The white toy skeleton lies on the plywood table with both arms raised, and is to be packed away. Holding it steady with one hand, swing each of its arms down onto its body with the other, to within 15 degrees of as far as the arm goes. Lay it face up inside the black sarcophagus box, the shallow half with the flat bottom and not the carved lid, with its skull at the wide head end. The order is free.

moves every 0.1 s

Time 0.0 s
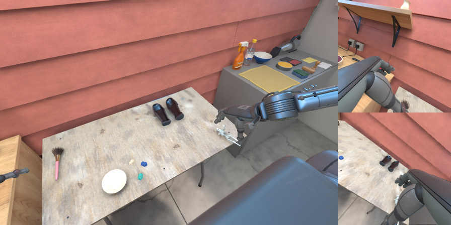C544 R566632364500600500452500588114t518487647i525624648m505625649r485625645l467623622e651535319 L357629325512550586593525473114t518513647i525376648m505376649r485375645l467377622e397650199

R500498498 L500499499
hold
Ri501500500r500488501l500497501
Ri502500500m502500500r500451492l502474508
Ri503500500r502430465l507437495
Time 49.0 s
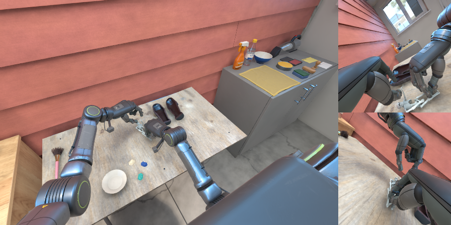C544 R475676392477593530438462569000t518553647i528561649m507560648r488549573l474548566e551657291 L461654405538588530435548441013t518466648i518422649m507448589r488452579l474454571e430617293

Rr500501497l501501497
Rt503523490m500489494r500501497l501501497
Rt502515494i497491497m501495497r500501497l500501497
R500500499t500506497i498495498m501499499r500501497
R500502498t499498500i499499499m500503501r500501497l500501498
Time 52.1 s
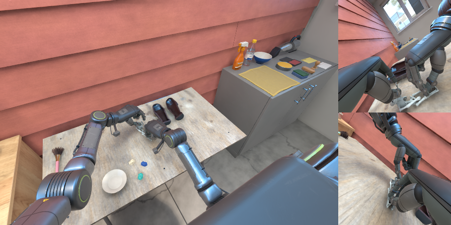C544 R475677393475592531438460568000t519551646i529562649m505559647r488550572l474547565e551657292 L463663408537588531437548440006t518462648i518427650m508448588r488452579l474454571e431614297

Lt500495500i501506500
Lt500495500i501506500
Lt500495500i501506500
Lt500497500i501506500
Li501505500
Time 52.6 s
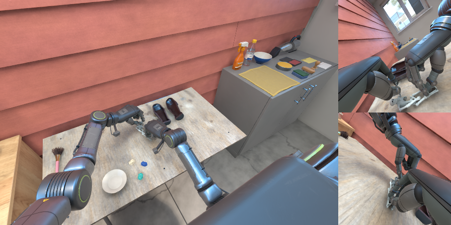C544 R475677393475592531438460568000t519551646i529562649m505559647r488550572l474547565e551657292 L463663408537588531437548440000t518457649i520435650m507448588r488452579l474454571e431614297

Ri500499500 Lt501493498i501506498m500500499r500500499l501500499
Rt500501500 Lt501486495i502512494m500500496r500500497l501500497
Lt502478492i503518491r500500496
Lt502479491i503518491m500500496l501499497
Lt502479492i503519492m500500496r500500496l501499497
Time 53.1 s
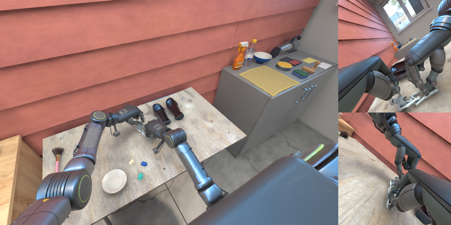C544 R475677393475592531438460568000t519551646i529561649m505559647r488550572l474547565e551657292 L463664408537588531437548439000t518454648i520438648m507448584r489452575l475453568e431614297

Lm500500496l501499497
Lm500500496r500500497l500500497
Lt503479492m500500496r500499497l500500497
hold
Lm500500497r499499497l500499497
hold
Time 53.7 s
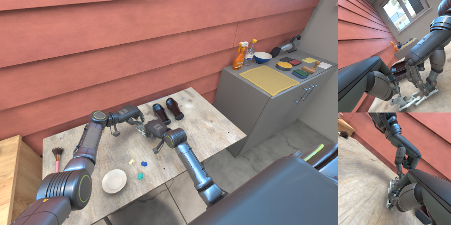C544 R475677393475592531438460568000t519551646i529562649m505559647r488550572l474547565e551657291 L463663408537588531437548439000t518455648i520438649m508448578r489452570l475452563e431614297

Lm500499497r499499497
Ll500499499
L499498500
Li503518492m500499499r500498499l500499499
Rm501502502
Lt503482494i503515494
Lt502488497i502509497r500499499
Lt501490497i501506497
L500499500t502488496i501509496
L501502499t502485494i502512495
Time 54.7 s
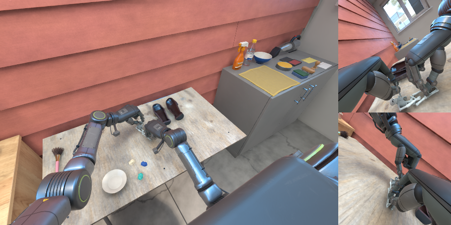C544 R475677393475592531438460568000t519551646i529562649m506559647r488550572l474547565e551657291 L463663408537588531437548440000t518455648i520438649m508446574r488449566l474450560e431613297

L501504499t502484494
L502506498
L502508498
L503509497t502483494i502517493
Ri499498499m500502501 L503510496t504480493i503520491
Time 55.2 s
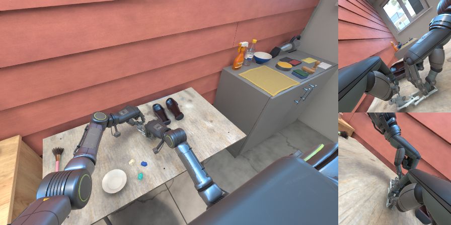C544 R475677393475592532438460568000t519551646i529562649m506559648r488550572l474547565e551657292 L464665408537587531437548440000t517453647i521437649m508446574r488449566l474450560e431613298

L503509496t504478491i503523489
L501506497t502477490i504520490
Rt500501500 L502504497t502479491i503519491
Lt502483494i501516493
Lt504480492i503519491
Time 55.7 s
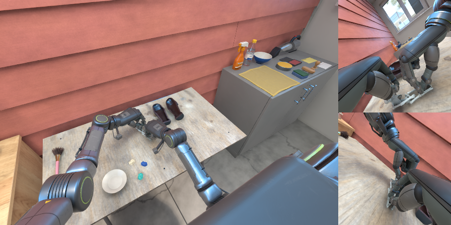C544 R475677393475592531438460568000t519551646i529562649m506559647r488550572l474547565e551657292 L465668407537588531437548440000t517450646i522440648m508446574r488449566l474450560e432615296

R501515499 Lt503475489i499524487
Lt506477489i497520489
L499499500i502523487
hold
hold
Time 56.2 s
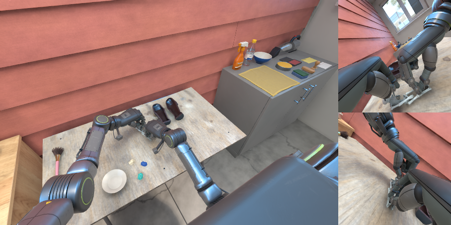C544 R475677393475592531439460568000t519552646i529563649m506560647r488550572l474547565e550657292 L466668406537588531437548440000t510444644i522447646m508446574r488449566l474450560e432615296

Lt510478489i505521488
Li505520488
L498499500500500500500t509479489i506520489
L498496499t508487492i504512493m500501502r500501502l501501502
R501516499 L498493497t506508500i502491502m500502508r500504504l501501504
L495485494t502525503i500474505m500500509r500502510l501503509
L491478491t502526503i500469506m500501511r500503507l500502506
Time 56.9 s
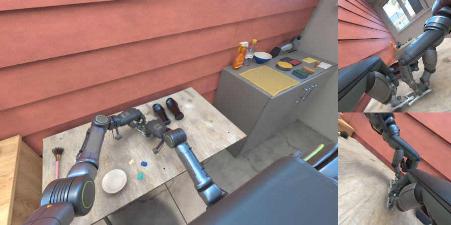C544 R475677393475591531438460568000t519552646i529562649m506560647r488550572l474547565e550657292 L465665405537588531437548440001t511458645i522432649m508447582r488452573l475453567e433617294

Rm500501502 L484476489t504521503m500500507r500500503l500501503
L477479488499500501500t504508501i499491500r500500503l500500502
L468489488498499503500r500500503
L460500489497499505500t502500501i498500499
L454509490496498506500t502499501i499501500r500500502l501500502
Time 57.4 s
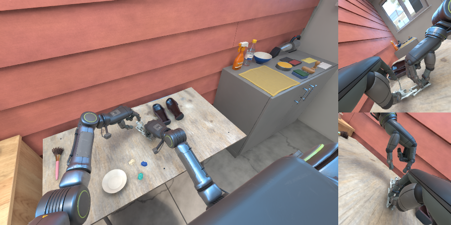C544 R475677394475591532438460568000t519552646i529562649m506559647r488550572l474547565e550657292 L453660401533590530435545438022t515472647i520417650m508448588r488453578l474453570e429623289

L453513491496498506500i499501500
L459512493496499505500
L467509494497499504500
L479506497i499501499
Lt501499501
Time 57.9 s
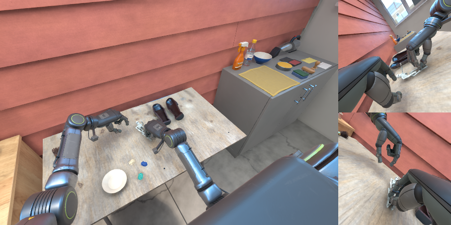C544 R475677394475592532438460568000t519551646i529562649m506559647r488550572l474547565e551657292 L439664398527592527434538435020t517471647i519418650m508448588r488452579l475454571e421622288

Li499501499
hold
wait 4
L500501500
hold
hold
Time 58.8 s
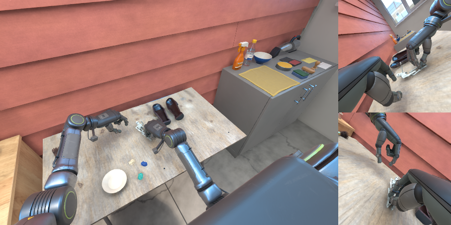C544 R475677393475591532438460568000t519551646i529562649m506559647r488550572l474547565e551657292 L439664398527593527434538435019t518470648i518419649m508448588r488452579l475454571e420622288

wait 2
Lt511495500i499491501m499501505
Lt542476493i499463498m498495528r500501513l500501504
Lt559453476i502436486m496451559r497481549l497495528
Lt549434457i510432474m498388540r491424561l488461551
Lt509429447i508454474m500382505r491384527l482415536
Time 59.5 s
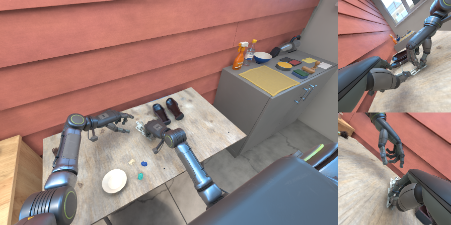C544 R475677394475592532438460568000t519551646i529562649m506559647r488550572l474547565e551657292 L439664398527593526434538435031t579426627i521357637m505399649r485432631l473448602e420622288

Lt487449460i510478484m500423478r491397487l485409502
Lt488477481i506490490m501477485r500456482l486445483
Lt493495498i505498499m500496497r501489492
Lt497507510i503508508m500544522r503522515l497500500
Lt489516518i503526520m500606507r505578517l502533517
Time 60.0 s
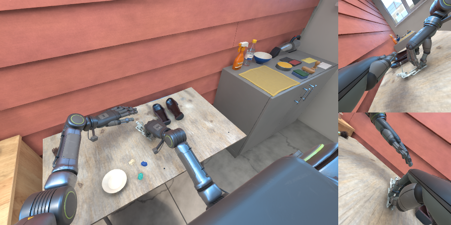C544 R475677393475591532438460568000t519551646i529562649m506559647r488550572l474547565e551657292 L439664398527593527434538435028t568380592i532336622m505333635r480339627l454360607e420622288

Lt480523519i502530521m501622456r508616477l514583503
Lt474521513i501523513m501579431r507593436l520590461
Lt481512505i500513506r504541434l511558445
Lt489505502l507514460
Lt498503501m500500492l503500488
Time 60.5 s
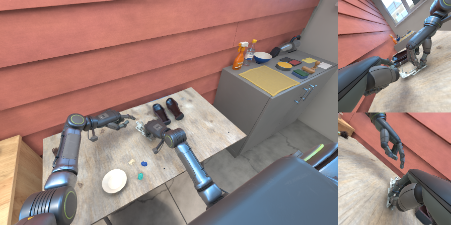C544 R475677393475592532438460568000t519551646i529562649m506559647r488550572l474547565e551657292 L439664398527593527434538435000t540404612i534368643m506453583r488457578l472457574e420622288

Li500501501m500499494r500498495l502499494
L501506501r500498496l501499495
L503512501r500500498l500500498
L504520502r500500499l500499499
L505523502500500501500
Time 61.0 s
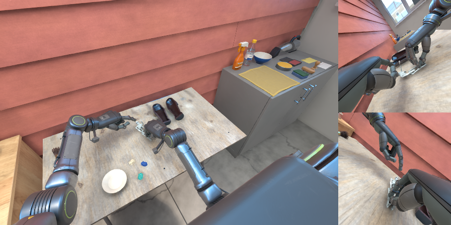C544 R475677394475592532438460568000t519551646i529562649m506559648r488550572l474547565e551657292 L439668398527593526434538435000t539407613i534369645m506452576r488456571l474456566e421622289

L504523502l500499499
L504519501
L502513500
hold
hold
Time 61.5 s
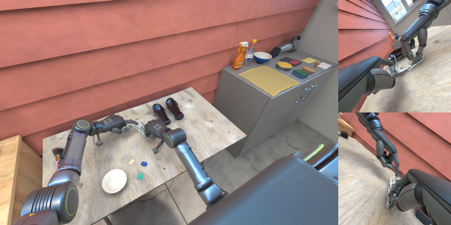C544 R475677393475591532438460568000t519551646i529562649m506559648r488550572l474547565e551657292 L441675399526593526434537435000t539407613i534369645m506452576r488456570l474455565e421621290

hold
L507506500499496500500
L513510500499492500500
L515513500499491499500
L511512501
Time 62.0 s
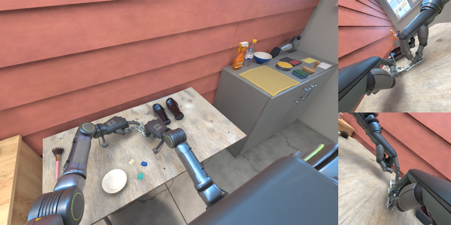C544 R475677393475592532438460568000t519551646i529562649m506560648r488550572l474547565e551657292 L444678399525593527439537430000t539407613i534369645m506452576r488456570l474455565e425624288

L504511501500497500500
L501511502
L499509502
L498509502
Rm500501501 L497510501
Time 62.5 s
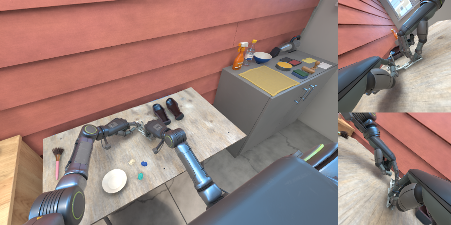C544 R475677394475591532438460568000t519551646i529562649m506560648r488550572l474547565e551657292 L444681400525593528440538429000t539407613i536367644m506452576r488456570l474455565e425623289

L496511501
Ri499497499 L496512500i498503501
L496512499i497505502
Rt500502500 Li496507503
Rm500500501 L498509500i496507503
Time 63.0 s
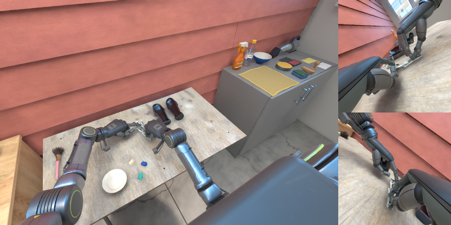C544 R475677394475591532439460568000t519552647i529563649m506560648r488550572l474547565e551657293 L444683400527592530440540430000t539407613i537362641m506452576r488456570l474455565e424622290

Li495509504
Li495513505
Li495514506
Li495515506
Li494516506
Li494514505
Li494515505
hold
L497510500
L497512500i495515506
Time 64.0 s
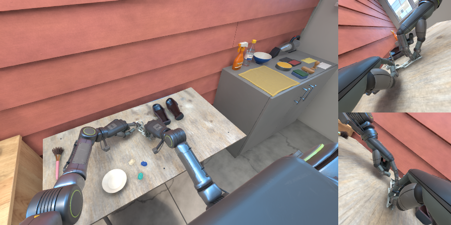C544 R474677394475591532438460568000t519552647i529563649m506560648r488550572l474547565e550657293 L444683400527591530440541431000t539407613i535364642m506452576r488456570l474455565e424622290

L496514499i495516506
L496516499
Rt500501499 L496517499i494519507
L496518498i494520507
L496518498i495522508
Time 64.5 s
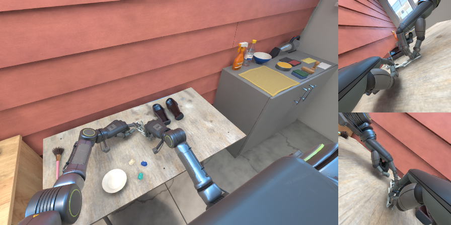C544 R474677394475591532439459568000t519552646i529563649m506560648r488550572l474547565e550657293 L443684400528591531441542431000t539407613i534361641m506452576r488456570l474455565e423622290

R502517499 Li495524508
Li496525509
Li497527509
Li497528509
Rt500502500m501499500 Li497530510
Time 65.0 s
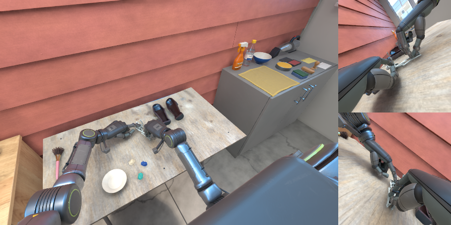C544 R474677394474591532439459568000t519552646i529563649m506560648r488550572l474547565e550657293 L443685400528591531441542431000t539407613i533361641m506452576r488456570l474455565e423622290

Li497531510
Li497532510
Li497536509
Li497536509
Li497537509
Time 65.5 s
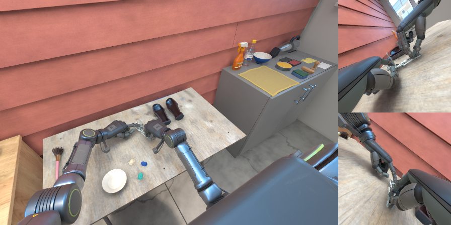C544 R474677394474591532439459568000t519552647i529564650m507560648r488550572l474547565e550657293 L443684400528591532442542431000t539407613i533364642m506452576r488456570l474455565e423622290

L497516497i498537508
L497517496i498537508
R502513499 L497518496
R501505499m500499500 Li498537507
R501496500t500505499i499495499m500498501r500499501
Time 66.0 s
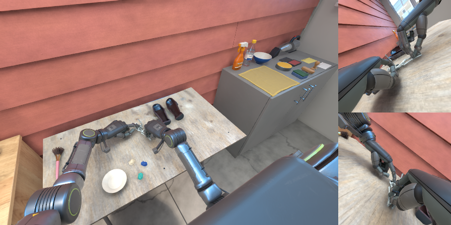C544 R475677394475592531438460568000t519552647i529563649m507560648r488550572l474547565e550657293 L443685401528591532442542430000t539407613i533368644m506452576r488456570l474455565e423621291

R500488501l501500501 Li499536506
R498479502498499498500t500506498m500498499 Li498535506
R496471503498499498500 L498517494
R493466506496498497500t500503499i499498499m500501499r500500501l500500501 Li498534506
R490462510494497496500t499493501i500509501m501509501r500500502l500500502
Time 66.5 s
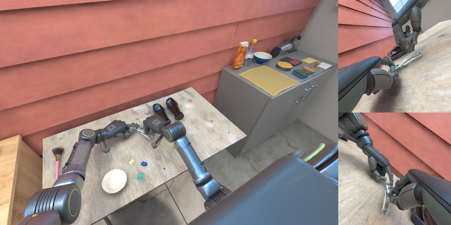C544 R474669394478593528437464569000t519552647i529562650m507560648r488549573l475547566e549656297 L443685400529590532442543431000t539407613i534370644m506452576r488456570l474455565e423621290

R486462516493496495500t499483501i500512499m500512500r500500502l500500503 L499517494
R484464520492496495500t499481501i500513500m500517501r500500502 Li498533506
R482474525494497496500i500510499r500500502l500500502
R481484528496498497500r500500502
R480494529r500500502l500499501
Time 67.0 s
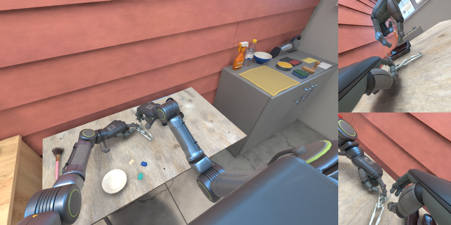C544 R469657401482597519432474568026t518534648i529577649m507578649r488549576l474547570e544649317 L443685400529590532443543430000t539407613i534370644m506452576r488456570l474455565e423622289

R481500529499500499500l501499501
R484502525r500499501 Li498532506
R488503520
R492502512
R496501506
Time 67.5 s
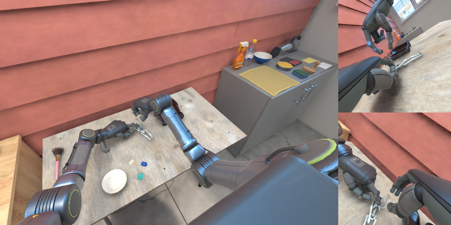C544 R462657411483597517431476568028t518532648i529578649m507579649r489548578l475546571e539644326 L443685400529590532443543430000t539407613i534370644m506452576r488456570l474455565e423622289

hold
Li498531507
hold
hold
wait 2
R500501501 Li498533507
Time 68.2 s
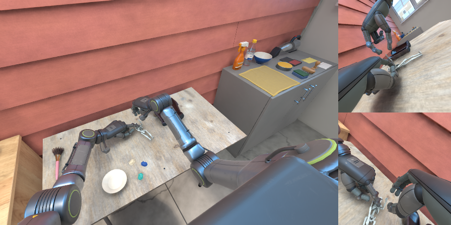C544 R462657412483597517431476568028t518532648i529578649m507579649r489548578l475546571e539643326 L443685400529590532443543430000t539407613i534368644m506452576r488456570l474455565e423622289

hold
hold
R500501500 Li498534506
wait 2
R500500500
R499503500
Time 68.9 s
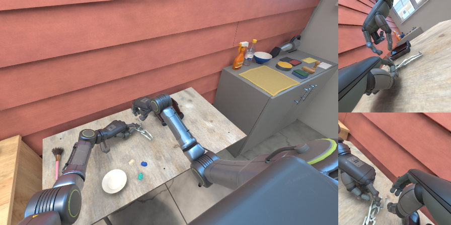C544 R462657412483597517431476568028t518532648i529578649m507579649r489548578l475546571e539643326 L443685400529590532443543430000t539407613i534369644m506452576r488456570l474455565e423622289

R498511500501499502500 Li498533506
R497518499502498502500
R500521497502498502500
R503518494
R507511492
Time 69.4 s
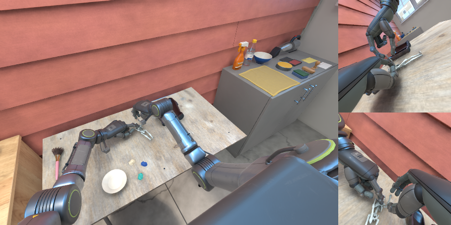C544 R461663412481596519430473567028t518532648i529578649m507579649r489548578l475546571e540645323 L443685400529590532443543430000t539407613i534369644m506452576r488456570l474455565e423622289

R508504491
R509501491499500499500
R509500492498500499500
R510500492498500498500i499498500
R510501491497500498500i499495499
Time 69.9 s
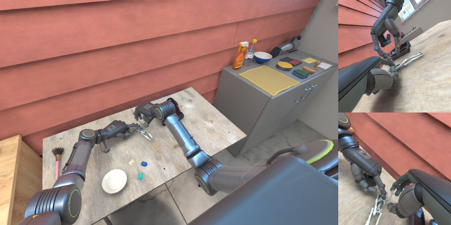C544 R464664409481597518430474567031t518532648i529584650m507579649r489548578l475546571e543647320 L443685400529590532442543431000t539407613i536370644m506452576r488456570l474455565e423622289

R511503491497500497500i498493499 Li495532506
R510504492i498490498 L498517495
R508504494i498488498
Ri498486497
Ri498485497 Li493532506
